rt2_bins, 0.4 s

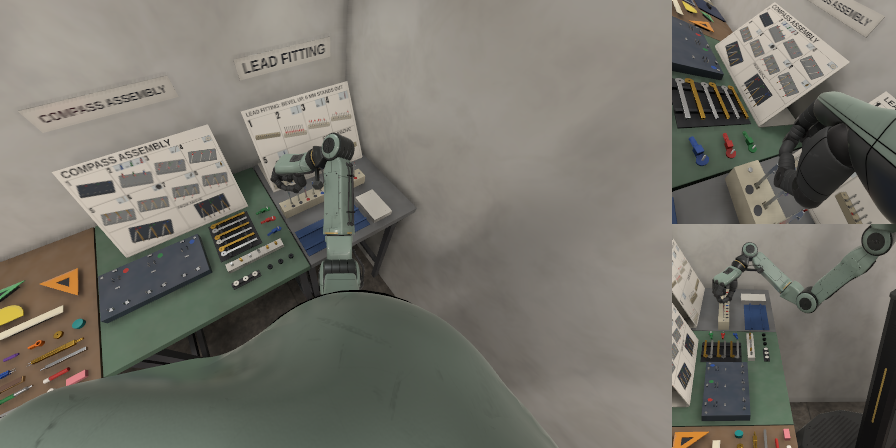R 596 317 912, -1 24 -97, 7 97 24, 0, tips 21 50 127, 26 61 129, 8 54 76, -14 52 67. Base. Head 14 56. Camera 96 16 1531, 54 14 -83, 25 -97 0

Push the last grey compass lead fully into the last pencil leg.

0 129 126 127 128 128 128 255 128 128 128 128 128 128 128 128 128 128 128 128 128 128 128 128 128
